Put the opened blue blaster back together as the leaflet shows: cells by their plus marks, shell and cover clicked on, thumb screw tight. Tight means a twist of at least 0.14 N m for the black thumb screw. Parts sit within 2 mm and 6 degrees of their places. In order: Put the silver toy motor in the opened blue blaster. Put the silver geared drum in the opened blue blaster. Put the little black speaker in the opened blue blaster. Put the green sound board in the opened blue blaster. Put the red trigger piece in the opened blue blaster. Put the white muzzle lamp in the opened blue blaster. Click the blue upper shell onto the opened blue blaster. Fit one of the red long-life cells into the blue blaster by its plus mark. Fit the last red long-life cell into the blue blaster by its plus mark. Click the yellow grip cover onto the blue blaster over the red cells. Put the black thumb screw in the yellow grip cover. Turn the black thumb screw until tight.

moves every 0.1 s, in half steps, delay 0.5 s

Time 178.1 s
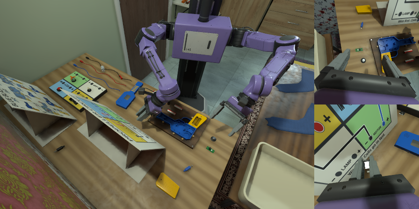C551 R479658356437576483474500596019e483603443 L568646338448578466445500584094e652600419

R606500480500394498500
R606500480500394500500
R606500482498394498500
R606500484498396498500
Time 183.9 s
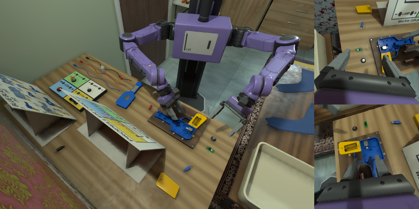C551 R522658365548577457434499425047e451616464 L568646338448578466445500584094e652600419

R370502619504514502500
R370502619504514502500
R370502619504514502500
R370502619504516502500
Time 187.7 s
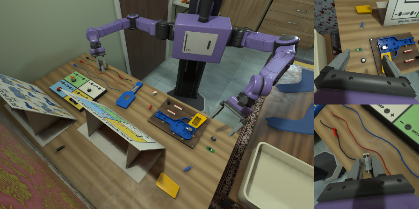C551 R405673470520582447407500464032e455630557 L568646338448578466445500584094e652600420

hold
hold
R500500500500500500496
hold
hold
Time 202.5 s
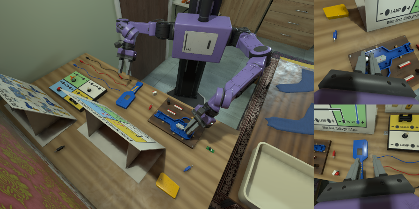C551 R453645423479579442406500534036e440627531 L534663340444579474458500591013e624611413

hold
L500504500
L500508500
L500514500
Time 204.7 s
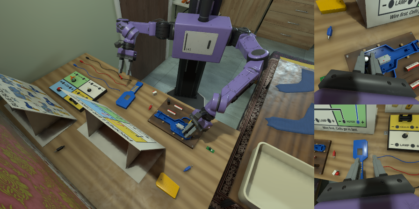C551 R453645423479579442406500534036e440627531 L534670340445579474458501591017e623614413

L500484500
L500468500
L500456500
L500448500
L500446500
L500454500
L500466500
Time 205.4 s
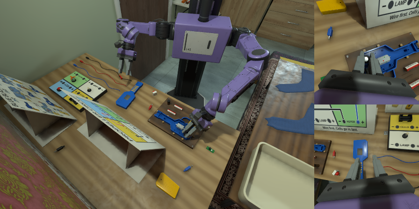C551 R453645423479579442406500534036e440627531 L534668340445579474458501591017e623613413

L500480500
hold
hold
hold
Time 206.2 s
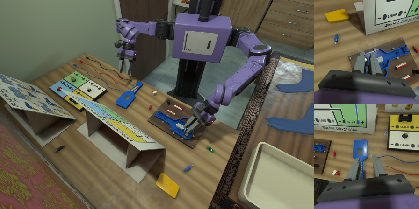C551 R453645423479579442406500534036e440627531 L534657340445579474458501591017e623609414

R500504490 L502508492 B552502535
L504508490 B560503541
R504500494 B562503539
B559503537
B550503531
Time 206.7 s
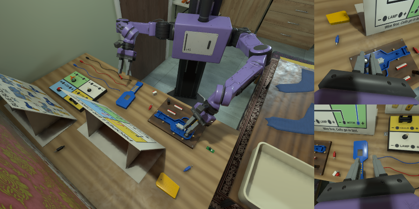C551 R452645418479578441406500533036e438627522 L533656336445579473458501591017e623609407

B537502523
B521502512
R498496510 L498494508
hold
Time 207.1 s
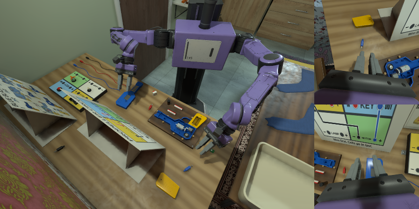C551 R459645382485579440403500524036e434627485 L548657308447579468449501586017e630609389

hold
hold
hold
hold
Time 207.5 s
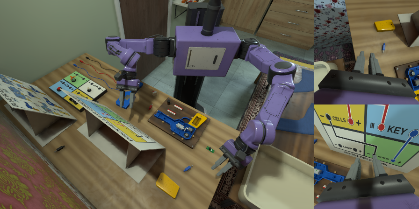C551 R464646362489579440402499518036e434627468 L557658294449579466444500583017e634609382

hold
R514500496500492500503 B500500500
R532504487500482500500
R563508473500464500495
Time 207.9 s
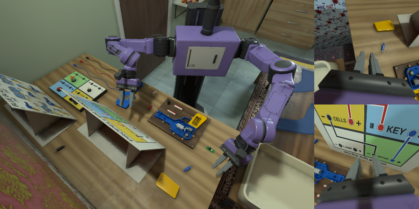C551 R463645364488579439402500518036e434627469 L556657295449579465445501583017e633609382

R593512462498446500500
R627516449498426500500
R653518443498410498500
R669520439498402498500
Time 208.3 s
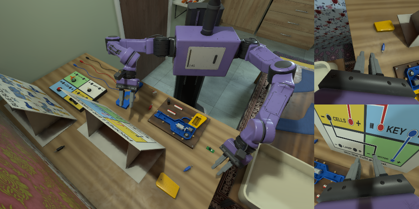C551 R464645364489579439401500517039e434627469 L556657295449579465445501583017e633609382

R675520439498398498500
R675520441496398498500
R673520443496396496500e541466349
R673520445498396496500e555476345
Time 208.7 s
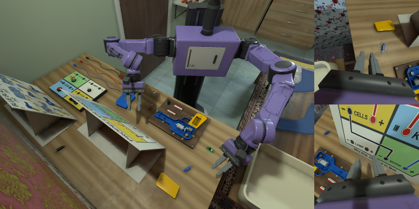C551 R479647358507579439401499487034e433624459 L556657295449579465445501583017e633609382

R671520445498396494500
R671520445498396494500
R667520447498396494500
R663522449498398496500
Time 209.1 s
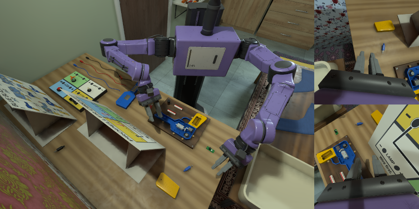C551 R502650349535579449418499443034e434618444 L556657295449579465445501583017e633609382

R655526451498404496500
R635532457500416496500
R611538468500430496500
R578540478500452496500
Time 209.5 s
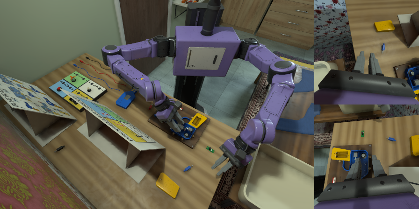C551 R532654338560578480468500405034e450615412 L556657295449579465445501583017e633609382

R548536489498470496500
R522528494498486498500
R508516498
hold
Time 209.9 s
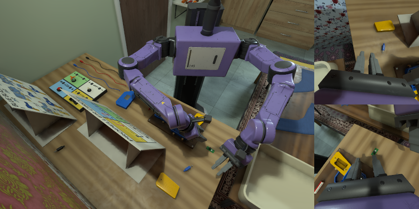C551 R556658330563577513519501402034e476616391 L556657295449579465445501583017e633609382

hold
R500502500
hold
hold
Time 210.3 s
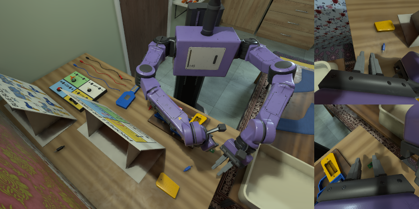C551 R564664328561576524536500407034e487619387 L556657295449579465445501583017e633609382

R502506496
R502512492
R504526488
R502538486500500500485
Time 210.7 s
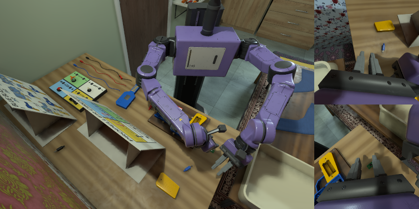C551 R564665328561576524537500407034e487619387 L556657295449579465445501583017e633609382

R502542490
R500536494
R500524498
hold
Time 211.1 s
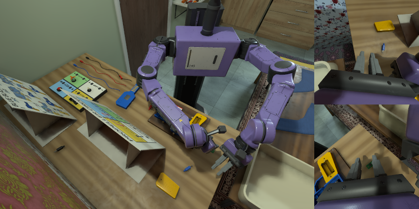C551 R564666327561576524536500407034e488620387 L556657295449579465445501583017e633609382

hold
hold
R500500500500500500489
hold
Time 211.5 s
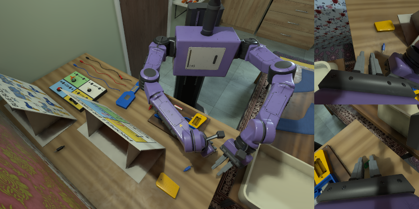C551 R564672326561576524537500407019e490623386 L556657295449579465445501583017e633609382

hold
R500500502500500500497
hold
hold
R500500500
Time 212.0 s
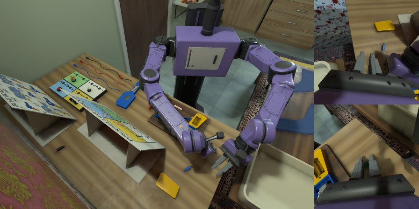C551 R564673326561576524537500407008e490623386 L556657295449579465445501583017e633609382

hold
hold
hold
R500490500
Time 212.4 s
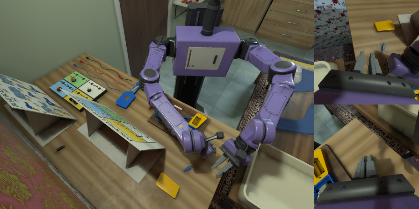C551 R564673326561576524537500407008e490623386 L556657295449579465445501583017e633609382

R500474500
R500444500
R500420500
R500416502
R500428502
R500456502
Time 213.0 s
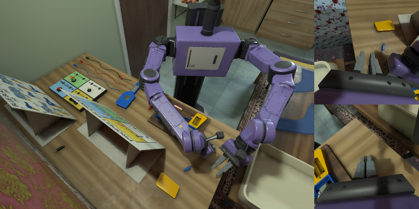C551 R564672326561576524537500407008e490623386 L556657295449579465445501583017e633609382

R502476500
hold
hold
hold
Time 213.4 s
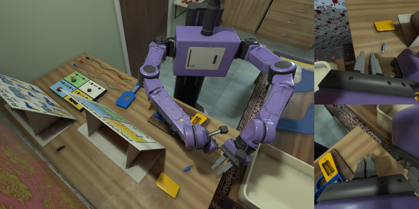C551 R564660326561576523536500407008e490617387 L556657295449579465445501583017e633609382

hold
R496500500500506500500
R494500502500516500500
R488500504500534500500
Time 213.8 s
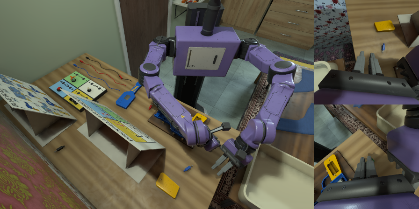C551 R564657326561576524536500407008e490616387 L557657295449579466445501583017e633609382

R482500506500552500500
R474500509500570502500
R468498509500584500500
R466496511500594500500
R462498513500600498500
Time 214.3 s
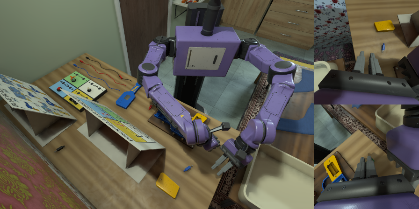C551 R564657326562576519530500405008e486616388 L556657295449579466445501583017e633609382

R460498515502600498500
R458498515500600498500
R458498515500600498500
R456500517500600498500
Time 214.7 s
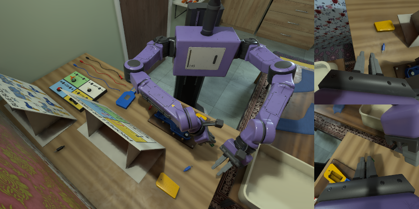C551 R559657327564577492488499401008e469615395 L556657295449579466445501583017e633609382

R454498517500602498500
R450498519500602498500e512458504
R448498519500604500500e528460491
R446498521500604500500
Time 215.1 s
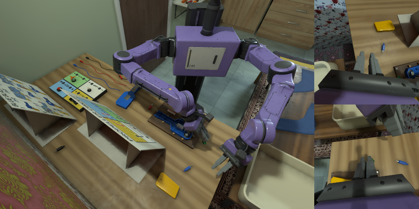C551 R552657329550576460438499421008e459609403 L556657295449579466445501583017e633609382

R446498523500604502500
R447500527500604502500
R447500529500604502500
R447500533500604502500
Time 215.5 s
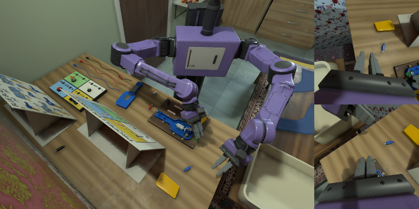C551 R545657333523576439406500465008e459602405 L556657295449579465445501583017e633609382

R449500535502604502500
R451500537502602502500
R455504539502598502500
R459510539502590502500
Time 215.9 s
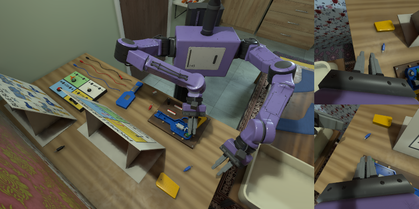C551 R537657336488576436402501520008e468595402 L556657295449579465445501583017e633609382

R467518533502576500500
R475526527502560500500
R484530516502538500500
R492530510
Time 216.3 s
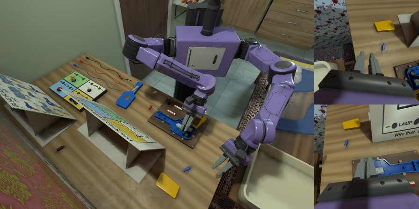C551 R529657342456576452427501568008e479590398 L556657295449579465445501583017e633609382

R498524506502508502500
R500514502
R500508502500502500500
hold
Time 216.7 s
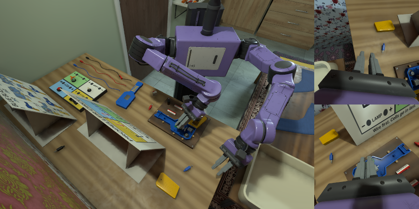C551 R524660346442576471456500590008e484591396 L556657295449579465445501583017e633609382

hold
R500500500
hold
hold
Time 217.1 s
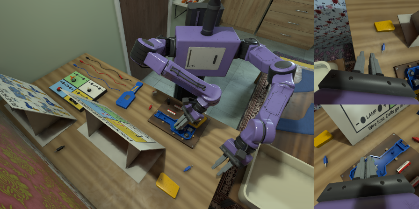C551 R524663347440576474459499591008e485592395 L556657295449579465445501583017e633609382

R500500496
R500502492
R500504488500498500500
R500508490
R500514492
R500520496
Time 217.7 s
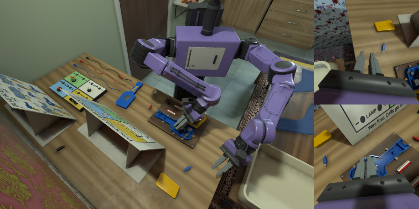C551 R524664347441576474459500591008e485593395 L556657295449579465445501583017e633609382

R500522498
R500520500
hold
hold
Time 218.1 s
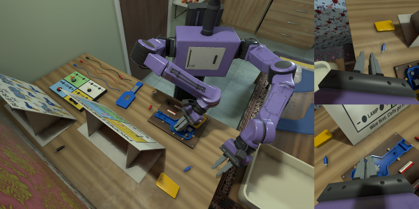C551 R524665345441576473459500591008e485594394 L556657295449579465445501583017e633609382

hold
R500502500500500500504
hold
R500502500
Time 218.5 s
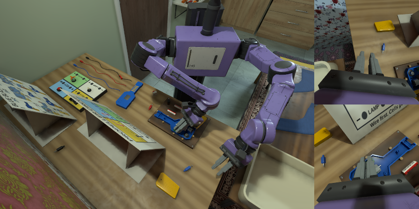C551 R523668345441576473459500591008e486595393 L556657295449579465445501583017e633609382

hold
hold
R500488500
R500474500
